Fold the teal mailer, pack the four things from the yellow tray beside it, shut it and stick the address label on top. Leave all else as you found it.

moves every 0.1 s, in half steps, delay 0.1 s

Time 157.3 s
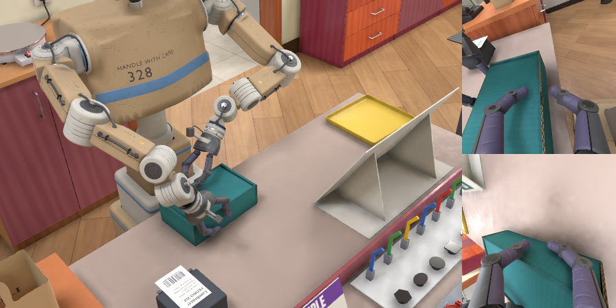C536 R481749513542582539440557445029t500476646i500522647e406668517 L459741545454560435434526571035t500526646i500474646e530700631

hold
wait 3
R495496503
hold
hold
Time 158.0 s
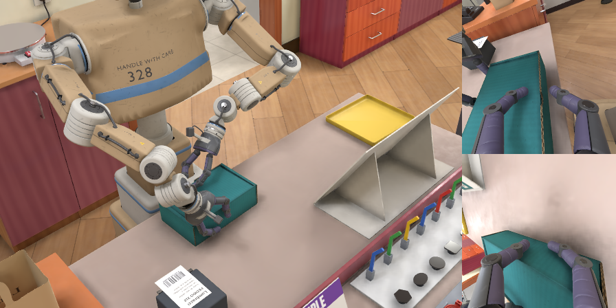C536 R481750513542582539440557445029t500476646i500522647e406668517 L459741545454560435434527571035t500526646i500474647e530700631

hold
R461494461t500502500i500498500
R425488421t500508498i500488497 Li500505500
R408482405500500500500t500504500i500496500
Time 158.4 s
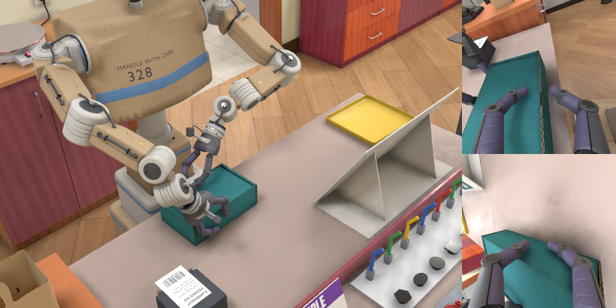C536 R477749508542582539440557445027t500478646i500521646e403667515 L459741545454560435435527571035t500526646i500474647e530700631

R419480419500502498500t500509497i500487496
R437478441503518486500t500518493i500475488
R448476458506536473500t500498501i500503501 L498504502
R454470468508550463500 L498504502
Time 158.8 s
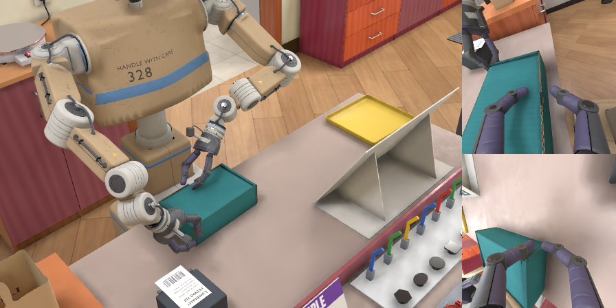C536 R462745492551578536439562450000t500491642i500504641e386667509 L459741545454560434434527571034t500526646i500475647e530700631

R461464471509554459500
R465468472507558457500t500497501
R467480471507556459500 Li500504499
R466490466509556457500
